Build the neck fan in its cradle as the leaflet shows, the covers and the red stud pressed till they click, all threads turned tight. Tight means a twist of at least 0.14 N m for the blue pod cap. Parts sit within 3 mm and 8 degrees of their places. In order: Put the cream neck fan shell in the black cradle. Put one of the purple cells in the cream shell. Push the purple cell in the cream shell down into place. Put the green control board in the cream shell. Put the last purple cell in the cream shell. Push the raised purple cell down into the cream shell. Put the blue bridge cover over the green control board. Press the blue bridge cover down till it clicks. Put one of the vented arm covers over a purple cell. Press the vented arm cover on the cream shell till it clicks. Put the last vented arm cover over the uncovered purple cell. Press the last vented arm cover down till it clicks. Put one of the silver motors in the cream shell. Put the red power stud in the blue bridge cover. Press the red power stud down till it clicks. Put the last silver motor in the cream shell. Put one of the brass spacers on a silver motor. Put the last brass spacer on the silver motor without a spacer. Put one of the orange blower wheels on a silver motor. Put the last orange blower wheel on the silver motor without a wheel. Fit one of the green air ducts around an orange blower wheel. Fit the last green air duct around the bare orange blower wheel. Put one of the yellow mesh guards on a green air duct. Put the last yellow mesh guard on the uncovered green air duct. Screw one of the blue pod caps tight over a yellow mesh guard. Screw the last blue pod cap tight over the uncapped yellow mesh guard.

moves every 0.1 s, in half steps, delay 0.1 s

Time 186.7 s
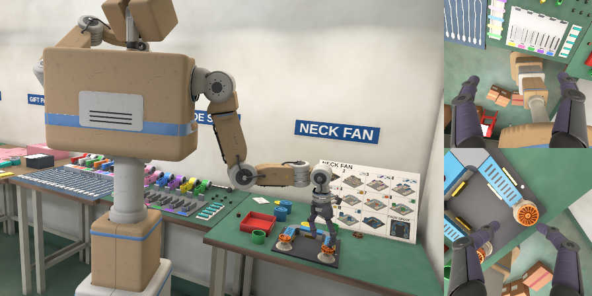C510 R590623495513599506543499410060t500462646i500538646e516569492 L409528594500600500599500486126t500575646i500426647e363453563

R408498545492436512500
R406498544496434507500
R407498542496436505500
R404498544497434503500
R407498542497434503500
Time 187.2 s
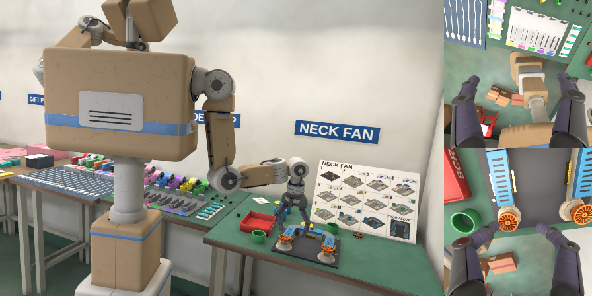C510 R566622508502600502586499449061t500461646i500538646e501572485 L409528594500600500599500486126t500575646i500426647e363453563

R409500543499434504500
R416506539499440502500
R428514534499448502500
R457524519499466502500
R479526509500480500500
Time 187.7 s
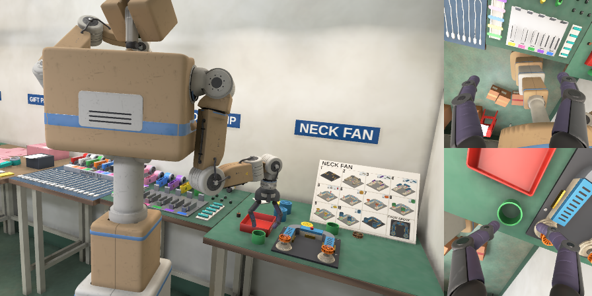C510 R544624518500600500600500502061t500461646i500538646e488572480 L408528594500600500599500486126t500575646i500426647e363453563

R493514502500492500500
hold
hold
hold
R499512498
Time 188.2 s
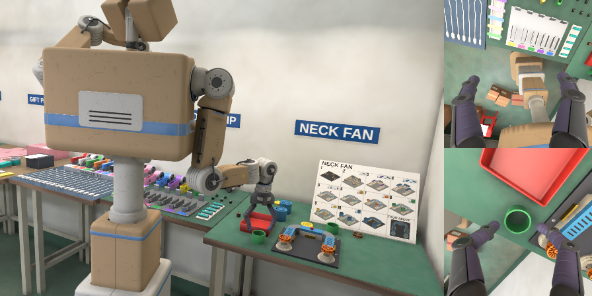C510 R541628520500600500599500511061t500461646i500538646e487571479 L409528594500600500599500486126t500575646i500426647e363453563

R499524496
R499526496
R499520498
R498510499
hold
